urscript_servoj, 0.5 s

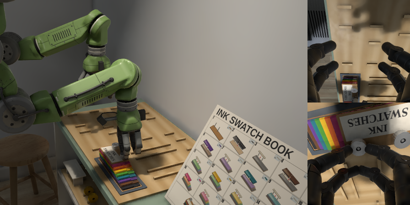R joints 0 -21 29 99 133 129 53, 404 -205 811, 8 -2 -100, 17 98 0, 16, tips 17 -16 146, 18 17 146, -18 5 141, -18 -5 141. L joints -23 -30 67 76 117 151 -39, 396 63 903, 0 0 -100, 100 0 0, 69, tips 18 42 147, 18 -42 147, -18 -42 147, -18 42 147. Torso joints 735. Base. Camera -11 -1059 1368, 46 80 -38, 88 -48 5
servoj([0.0085, -0.3637, 0.5124, 1.7317, 2.3128, 2.2575, 0.9189]) # right
rq_move(222) # right
set_thumb([0.017, -0.016, 0.146]) # right
set_index([0.018, 0.017, 0.146]) # right
set_middle([-0.018, 0.005, 0.141]) # right
set_ring([-0.018, -0.005, 0.141]) # right
servoj([-0.4019, -0.5174, 1.1748, 1.3302, 2.0502, 2.6314, -0.6873]) # left
rq_move(116) # left
set_thumb([0.018, 0.042, 0.147]) # left
set_index([0.018, -0.042, 0.147]) # left
set_middle([-0.018, -0.042, 0.147]) # left
set_ring([-0.018, 0.042, 0.147]) # left
set_torso([0.735])
set_base([0.000, 0.000, 0.0000])

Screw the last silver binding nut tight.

servoj([0.0069, -0.3581, 0.5047, 1.7370, 2.2983, 2.2686, 1.0088]) # right
rq_move(252) # right
set_thumb([0.019, 0.013, 0.131]) # right
set_index([0.014, -0.023, 0.122]) # right
set_middle([-0.018, -0.021, 0.124]) # right
set_ring([-0.018, 0.021, 0.124]) # right
rq_move(115) # left
set_thumb([0.018, 0.043, 0.147]) # left
set_middle([-0.018, -0.043, 0.147]) # left
